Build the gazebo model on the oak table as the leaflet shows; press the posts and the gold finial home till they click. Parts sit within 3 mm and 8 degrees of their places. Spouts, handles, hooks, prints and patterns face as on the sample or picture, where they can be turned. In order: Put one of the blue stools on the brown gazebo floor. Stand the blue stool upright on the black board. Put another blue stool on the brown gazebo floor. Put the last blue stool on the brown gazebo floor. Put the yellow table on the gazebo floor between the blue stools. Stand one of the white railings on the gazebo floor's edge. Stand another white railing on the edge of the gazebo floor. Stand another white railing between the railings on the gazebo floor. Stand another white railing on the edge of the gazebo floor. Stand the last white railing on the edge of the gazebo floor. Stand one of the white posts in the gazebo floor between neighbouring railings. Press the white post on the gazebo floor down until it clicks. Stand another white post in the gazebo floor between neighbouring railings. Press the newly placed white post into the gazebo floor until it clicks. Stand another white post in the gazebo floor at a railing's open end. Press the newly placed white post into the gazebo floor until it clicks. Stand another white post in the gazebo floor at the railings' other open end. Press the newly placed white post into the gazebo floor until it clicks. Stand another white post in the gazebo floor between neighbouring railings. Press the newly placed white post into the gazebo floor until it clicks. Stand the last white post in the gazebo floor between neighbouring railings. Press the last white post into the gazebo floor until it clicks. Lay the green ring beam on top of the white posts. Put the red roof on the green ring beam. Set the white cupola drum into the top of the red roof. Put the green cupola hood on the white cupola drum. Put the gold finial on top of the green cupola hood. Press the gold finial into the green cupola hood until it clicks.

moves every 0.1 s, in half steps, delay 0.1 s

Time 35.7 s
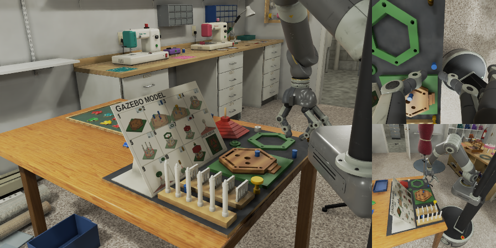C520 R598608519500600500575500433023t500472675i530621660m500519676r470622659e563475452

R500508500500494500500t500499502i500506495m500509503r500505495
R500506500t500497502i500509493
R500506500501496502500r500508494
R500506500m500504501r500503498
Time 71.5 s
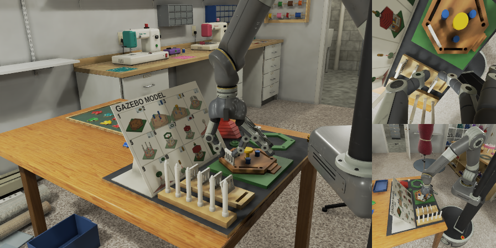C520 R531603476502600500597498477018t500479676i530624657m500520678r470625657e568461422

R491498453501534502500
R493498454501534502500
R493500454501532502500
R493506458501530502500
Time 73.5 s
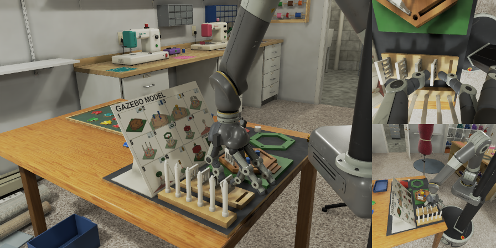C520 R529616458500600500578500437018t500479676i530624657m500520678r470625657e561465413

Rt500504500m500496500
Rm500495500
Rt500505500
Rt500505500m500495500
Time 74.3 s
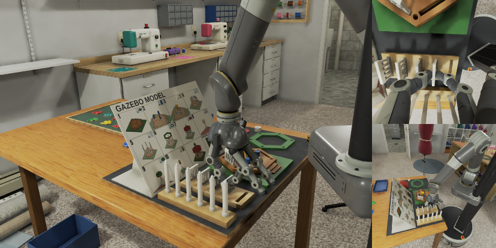C520 R529616458500600500578500437005t500485676i530624657m500513679r470625657e561465413

Rt500506497i500495504m500490495r500493506
Rt500507497i500491508m500488495
Rm500489496r500492506
Ri500492506r500492506
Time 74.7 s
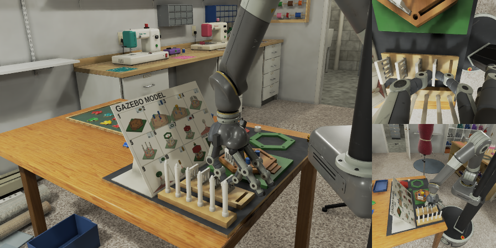C520 R529616458500600500578500437003t500486675i530618663m500512677r470619662e561465413

Ri500492506r500492506
Ri500492505r500492505
Ri500493505r500492505
R500498500i500495503r500492505
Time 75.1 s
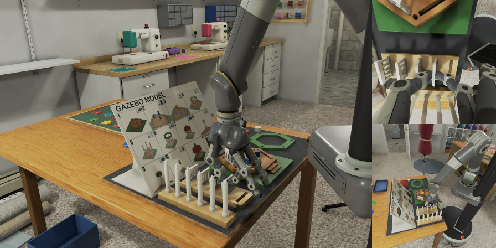C520 R529616458500600500578500437003t500486675i530609670m500512678r470609669e561465413

R500486500i500495503r500492505
R501470502500502500500i500499501r500493504
R504446507500504500500i500498501r500496502
R507428519500508500500
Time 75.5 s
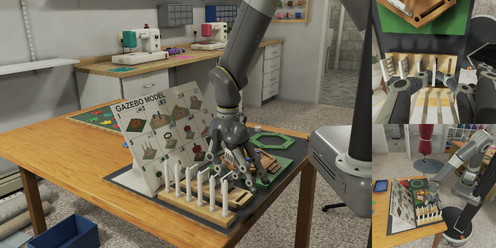C520 R529611458500600500577500436002t500486675i530605672m500512678r470600674e563463412

R517432539499518498500i500500499r500498501
R525446560499526498500i500499500r500498501
R527468574498532499500i500497501
R532486578498536499500i500494503
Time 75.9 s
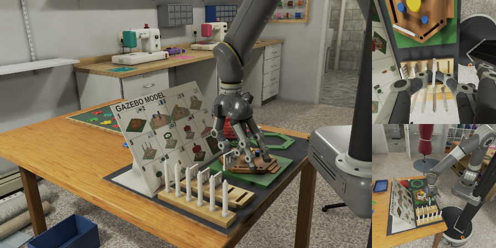C520 R533597468500600499566500425002t500486675i530603673m500512678r470598675e572458411

R533494582499538498500
R533496580499536498500i500495502r500499500
R533494580499536498500
R531494581499536498500
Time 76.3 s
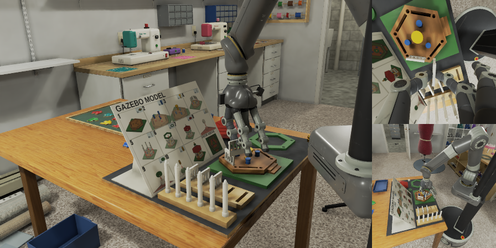C520 R540596486501600498543498410002t500486675i530596676m500512678r470597676e568461418

R533494580498536499500i500499501m500489495r500498501e464530535
R533494580498536501500e457536533
R531494581500536500500e463536537
R533496580500534500500e459544540
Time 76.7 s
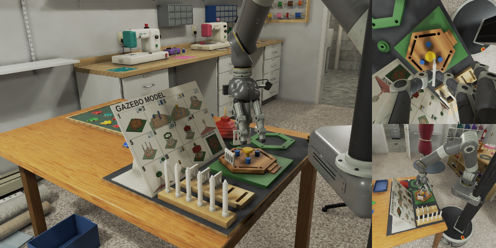C520 R547594504500600496515496401002t500486675i530595676m500512678r470595676e560467426

R532502578500534500500e461548546
R528514571500532500500
R523536554500524500500
R515554533500514500500
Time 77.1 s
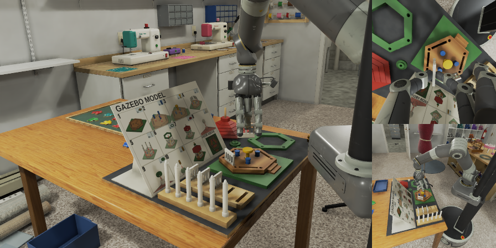C520 R553596519500600495493495400002t500486675i530595677m500512678r470594677e552477437

R504550515500506500500
R501534504
R501516498
R501504498
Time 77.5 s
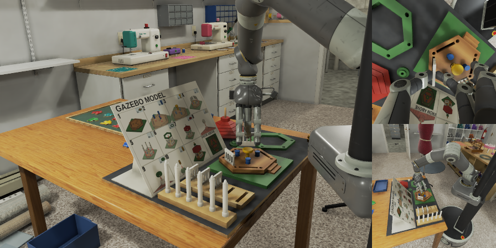C520 R555606524500600494486494401002t500486675i530595677m500512678r470594677e549484444

hold
R500500500
hold
R500504500504502501500
R499510498506502500500e483512482
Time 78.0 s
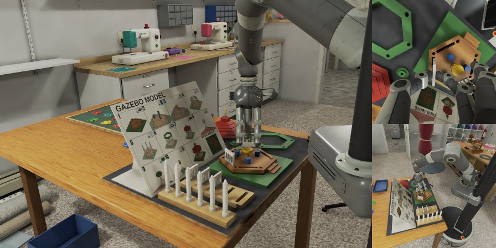C520 R555606524499600495486495401002t500486675i530595677m500512678r470594677e549484444

R501514498506502498500e476520480
R499516498506502498500e479518485
R500516500
R499516498
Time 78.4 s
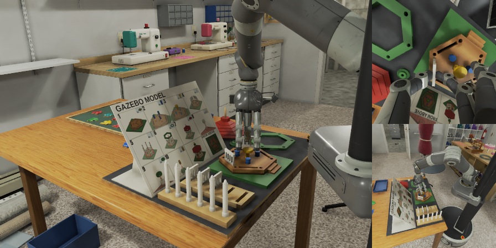C520 R555610523500600499484499401002t500486675i530595677m500512678r470594677e545487441

R500514500
R500510500
R500506500
hold
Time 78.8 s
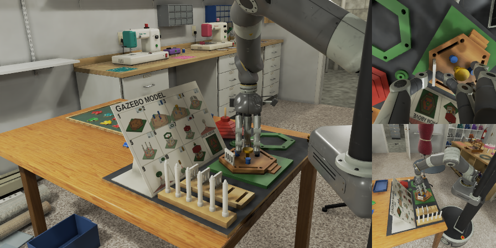C520 R555612523500600499484499401002t500486675i530595677m500512678r470594677e544489442

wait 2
Rt500503499m500494498
Rt500501500m500499500
Rt500498500m500501500
Rt500497500m500503500
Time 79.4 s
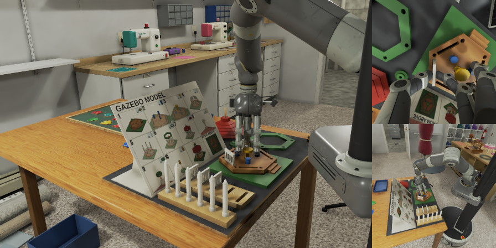C520 R555613523500600499484499401003t500486675i530595677m500512678r470594677e544489442

Rt500496500m500503500
Rm500502500
Ri500511494m500502500r500511494
Ri500517491r500517491
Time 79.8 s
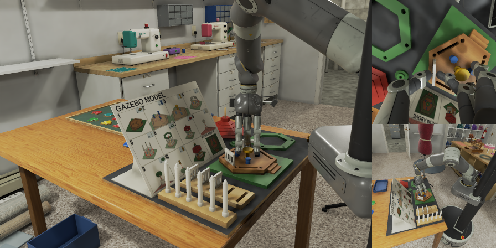C520 R555613523500600499484499401010t500482675i530595677m500515678r470594677e544489442

R500492500t500499500i500517490m500502500r500523486
R500482500i500514490
R499468496500498500500t500497500i500510493m500503500r500511491
R495458491500496500500i500511491r500507493
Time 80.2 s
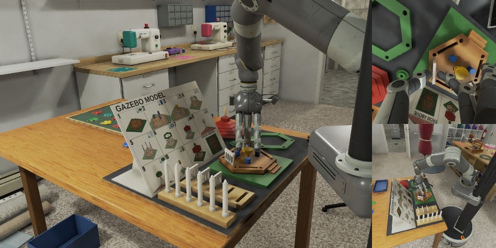C520 R555611523500600499484499401013t500481676i530613667m500517678r470616664e544488441

R488464478500488500500r500506495
R477482461500478500500
R468494445500472500500i500503498
R463498434500468500500
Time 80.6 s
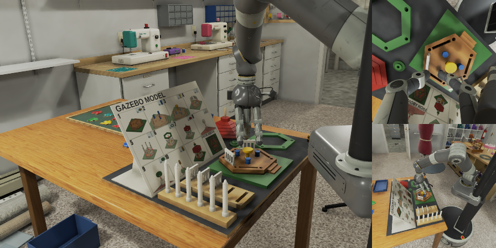C520 R551604517500600500497500400017t500479676i530623658m500519678r470625657e547482435

R462498430499466498500
R460498430499464498500
R460498430500464500500i500502498
R460500430500466500500
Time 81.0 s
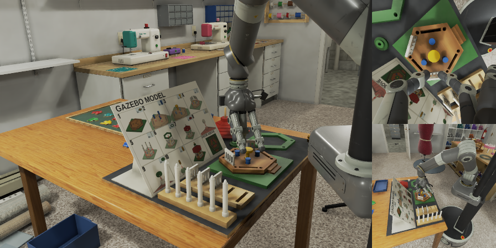C520 R542603501500600500523500403018t500479676i530623659m500519678r470625657e549476423

R460500430500466500500
R460498430498464501500
R462498430498464501500
R460498432500466500500
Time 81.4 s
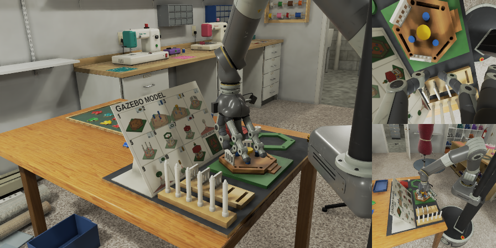C520 R533603486500600500549500413018t500479676i530623658m500519678r470625657e553472413

R460498430500466500500
R460498430500466500500
R464502439498468501500
R472508450498474501500e516488498
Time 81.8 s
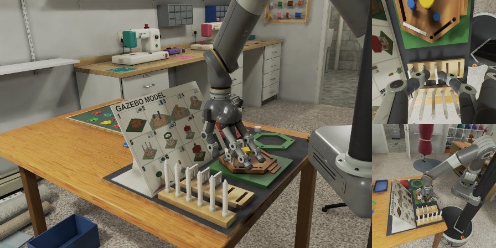C520 R524603470500600500570500429018t500479676i530623658m500519678r470625657e557468405

R481514468500484500500e511492509
R492520486500492500500
R498520494
hold
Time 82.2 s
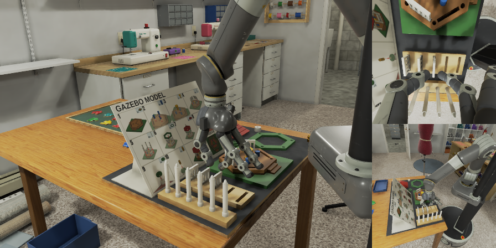C520 R521607464500600500578500437018t500479676i530623658m500519678r470625657e558467405

hold
hold
hold
R500508500
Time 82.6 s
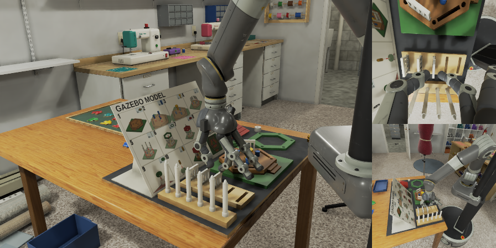C520 R521607464500600500578500437018t500479676i530623658m500519678r470625657e558468405

R500518500
R500528500500502500500
R501532502
R501528502
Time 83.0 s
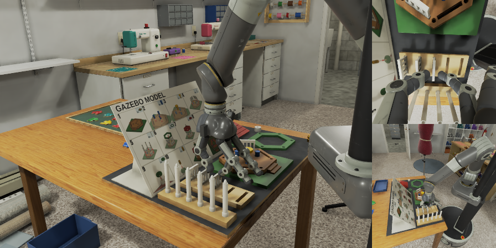C520 R521612464500600500577500436018t500479676i530623658m500519678r470625657e555470406

R500520500
R500510500
hold
hold
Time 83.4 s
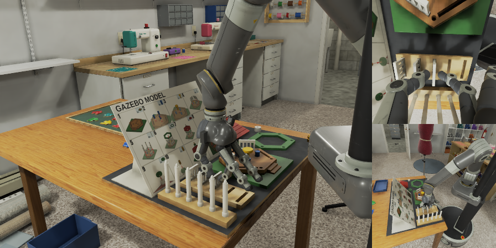C520 R521616464500600500577500436018t500479676i530623658m500519678r470625657e553472407

Rt500503501i500502498m500495500
Rt500504501m500494500
Rt500505500
Rt500506500i500502498m500494500
Rt500506500m500494500
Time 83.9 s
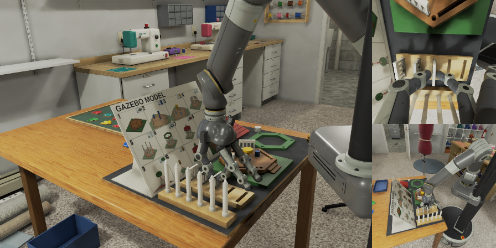C520 R521616464500600500577500436008t500482676i530622659m500514678r470625657e553472407

Rt500506500m500494500
Rt500502499m500496498
Rt500504498i500501499m500492496r500498502
Rt500507496i500496503m500487493r500494505
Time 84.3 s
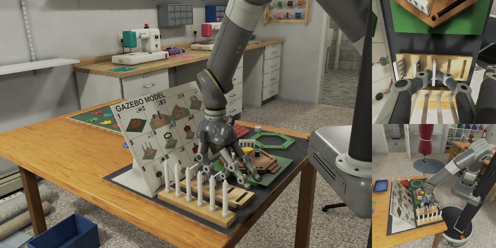C520 R521616464500600500577500436004t500485677i530622660m500512679r470625657e553472407

Ri500493506r500491508
Rt500508497i500492506m500487495r500492507
Rt500508497i500494504r500492506
Ri500495503r500492506
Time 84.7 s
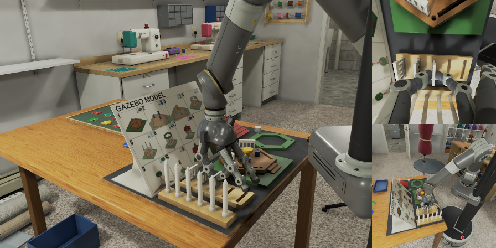C520 R521616464500600500577500436002t500486676i530613667m500511678r470616664e553472407

Ri500494504
Ri500493504r500498501
R500498500
R500488500
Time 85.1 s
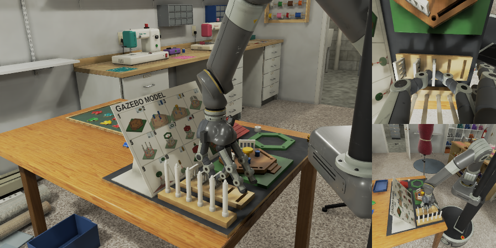C520 R521616464500600500577500436002t500486676i530605672m500511678r470608670e553472407

R501474502i500495502r500497502
R504452505i500495502r500495503
R506434515i500495502
R513432538i500495502r500498501
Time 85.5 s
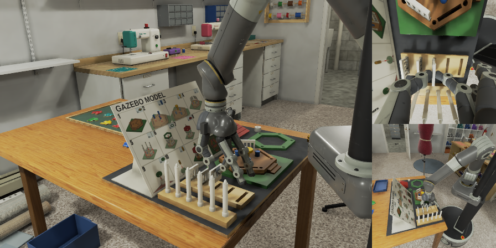C520 R521608465500600500577500437002t500486676i530599674m500511678r470604672e556469406

R519442561498500499500r500498501
R524460580497498497500
R530478591497498497500
R533490595
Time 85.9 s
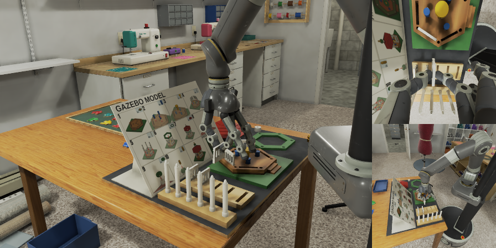C520 R526596480501600499578498437002t500486676i530595676m500511678r470602673e561465411

R533492595499500498500r500498501
R532490593499500496500
R530492593
R529504590499498498500
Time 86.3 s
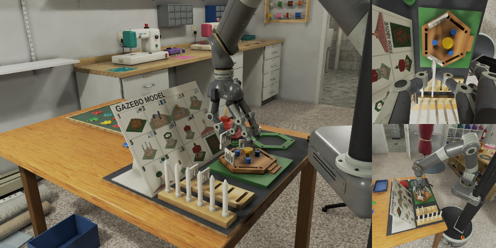C520 R533594501503600497578496437002t500486676i530595676m500511678r470601674e558469424

R526518578
R517538555500500500500
R511554532
R506548515
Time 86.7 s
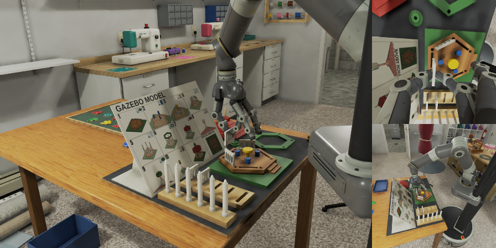C520 R538600516504600496578494438002t500486676i530595676m500511678r470600674e554475437

R503530503
R499512498
R499504498
hold
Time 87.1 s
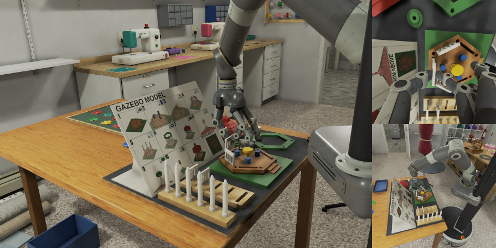C520 R538606517504600497578495438002t500486676i530595676m500511678r470600674e552479441

hold
R500506500
R502516499
R502520499501500498500
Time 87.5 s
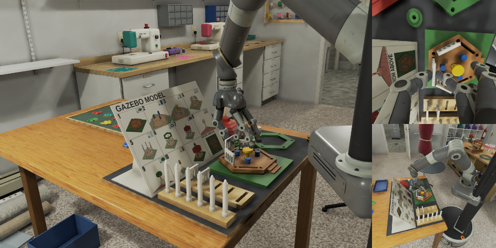C520 R538608517504600497578495438002t500486676i530595676m500511678r470600674e552480441

R501518502
R500516500500500500500
R500516500
hold
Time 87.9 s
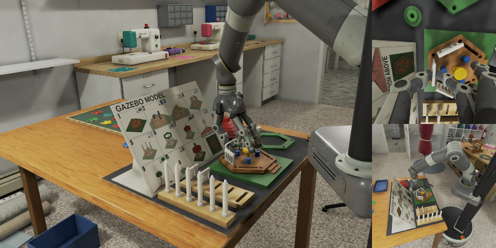C520 R538611517505600497578494438002t500486676i530595676m500511678r470600674e550482442

R500502500
hold
hold
Rt500506498m500490496r500499500
Rt500502500m500497499
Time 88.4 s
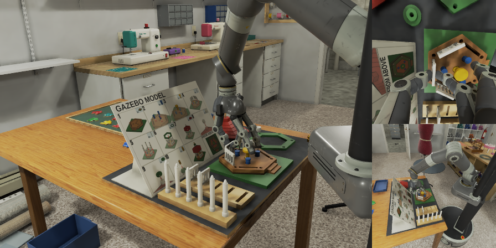C520 R538612517505600497578494438002t500486676i530595676m500511678r470600674e550483442

Rt500499500m500501500r500501500
Rt500498500m500502500r500501500
Rt500497500m500503500
Rt500496500m500504500
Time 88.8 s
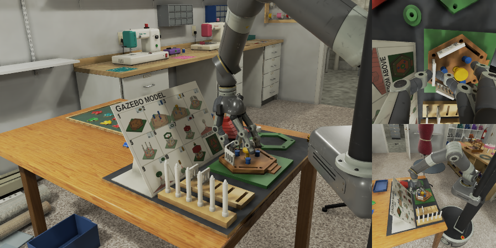C520 R538612517505600497578494438006t500484676i530595676m500513679r470601674e550483442

Rt500496499i500514493m500505499r500511493
Rt500498499i500517491m500503499r500513491
Rt500499500i500517490r500514491
Ri500516489r500514490
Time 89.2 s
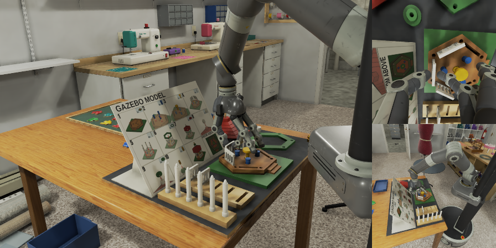C520 R538612517505600497578494438013t500481676i530608669m500517678r470610668e550483442

R500498500i500514490r500511491
R500488500i500510492r500507494
R500474500t500498500m500502500r500505496
R498462492i500502498
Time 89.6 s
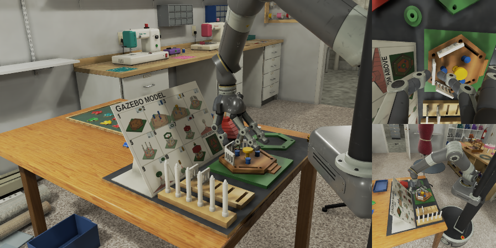C520 R538611517505600497578494438014t500480676i530623659m500518678r470620661e550482442

R491460482i500504496
R477472461501500502500i500504496
R464488437
R455496419502500501500i500504496r500503497
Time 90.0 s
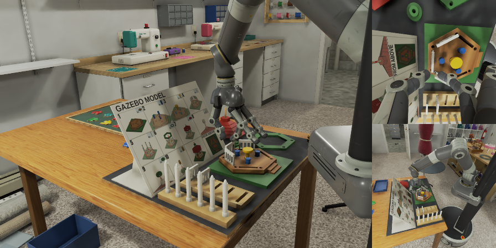C520 R535604510504600497578496438018t500478676i530622660m500519678r470623659e552477436

R449498413502502501500
R448498411501502502500
R450498410501500502500
R450498410501500504500
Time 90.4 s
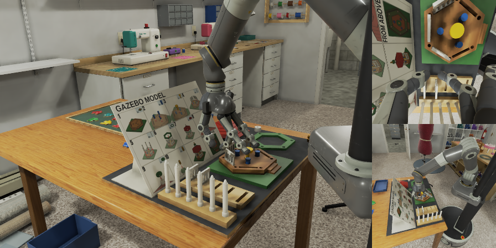C520 R523603491502600499578498437018t500478676i530622660m500519678r470622659e552473422

R451498412
R459504428501500502500
R469510448
R484518471
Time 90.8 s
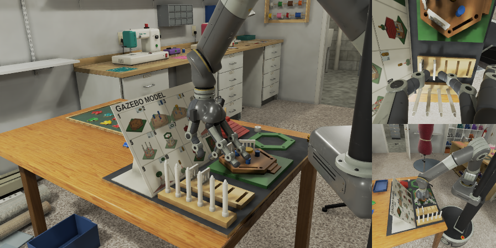C520 R514603475500600500578500437018t500478676i530622660m500519678r470622659e554471410

R493522490
R499516498
hold
hold
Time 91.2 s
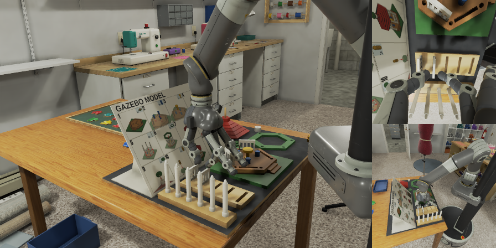C520 R512607471500600500578500437018t500478676i530622660m500519678r470622659e552473408

hold
R500508500
R500518500
R501528502
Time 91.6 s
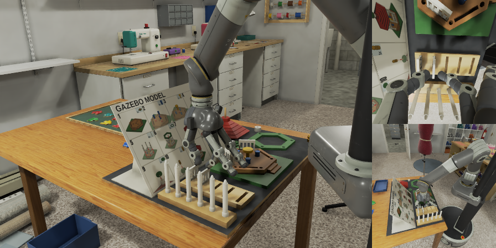C520 R512608471500600500577500437018t500478676i530622660m500519678r470622659e551473408

R501534502
R500530500
R499520498
hold
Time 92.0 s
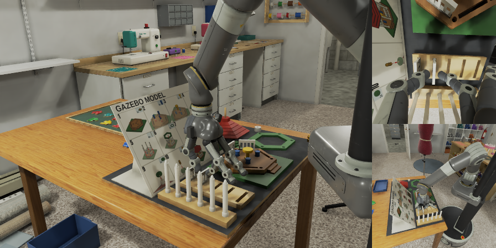C520 R512614471500600500578499437018t500478676i530622660m500519678r470622659e548477410

R502502501
hold
Rt500505500i500503497m500495500r500502498
hold
